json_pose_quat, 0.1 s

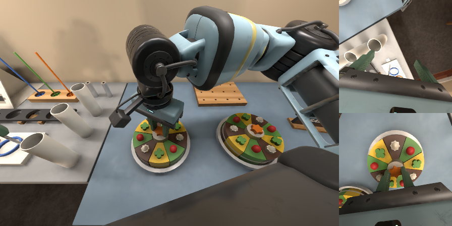R 392 -43 94, 0 1 -100, 72 70 0, 30. L 380 308 194, -1 0 -100, -58 81 0, 110. Base. Head -16 50. Camera 215 -21 379, 62 -18 -77, -28 -96 0
{"right": {"position": [0.392, -0.043, 0.094], "rotation": [0.001, -0.389, -0.921, -0.003], "gripper": 0.030}, "left": {"position": [0.380, 0.308, 0.194], "rotation": [0.004, 0.306, -0.952, 0.001], "gripper": 0.110}, "base": [0.000, 0.000, 0.000], "head": [-0.281, 0.871]}

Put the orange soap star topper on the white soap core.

{"right": {"position": [0.392, -0.043, 0.088], "gripper": 0.025}, "left": {"position": [0.380, 0.309, 0.194]}}
